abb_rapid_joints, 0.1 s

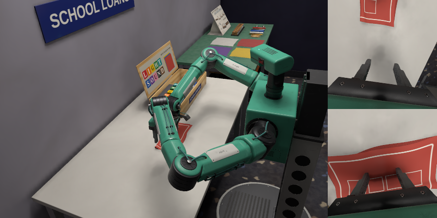R joints 114 4 -119 91 -64 64 71, 549 64 14, 0 0 -100, -6 100 0, 70. L joints 110 60 -92 114 105 -100 -35, 499 305 154, 0 1 -100, -100 0 0, 60. Torso joints 461. Base. Camera 14 1220 961, 39 -76 -52, -91 -42 -7
T_ROB_R: MoveAbsJ [114.2,3.6,-119.4,90.8,-63.6,64.3,71.4], vmax, fine, tool0;
T_ROB_R: g_MoveTo 70.2;
T_ROB_L: MoveAbsJ [110.0,60.5,-91.7,114.2,105.2,-100.5,-35.0], vmax, fine, tool0;
T_ROB_L: g_MoveTo 59.5;
Set_torso [460.6];
Set_base [0.0,0.0,0.0];

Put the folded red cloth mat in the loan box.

T_ROB_R: MoveAbsJ [113.8,3.6,-119.7,90.8,-63.8,64.0,71.2], vmax, fine, tool0;
T_ROB_L: MoveAbsJ [110.0,60.4,-91.7,114.1,105.2,-100.5,-35.1], vmax, fine, tool0;
Set_base [0.0,-0.1,0.0];
